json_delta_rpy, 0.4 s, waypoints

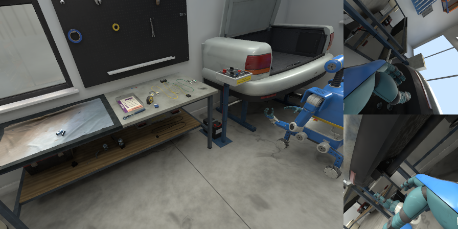R 347 46 97, 12 99 1, 99 -12 -1, 96, tips 15 -12 123, 21 106 124, 4 106 125. L 452 246 141, 0 0 100, -51 -86 0, 33, tips 15 -23 125, 24 -70 125, 7 -71 125. Base. Camera -591 1960 1262, 77 -37 -52, -49 -87 -10

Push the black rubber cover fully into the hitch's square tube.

{"right": {"position": {"x": -0.5, "y": 0.5, "z": 0.4}, "rotation": {"roll": -0.1, "pitch": -0.1, "yaw": 0.0}, "index": {"index_x": 0.0, "index_y": 0.4, "index_z": 1.0}}, "left": {"position": {"x": 0.0, "y": 0.3, "z": 0.6}, "rotation": {"roll": -0.1, "pitch": 0.1, "yaw": -0.4}, "thumb": {"thumb_x": 0.2, "thumb_y": -0.1, "thumb_z": 0.0}, "index": {"index_x": 0.4, "index_y": -0.1, "index_z": 0.3}, "middle": {"middle_x": 0.0, "middle_y": 0.1, "middle_z": 0.0}}, "base": {"forward": -106.0, "left": 43.2, "turn_left": 0.0}}
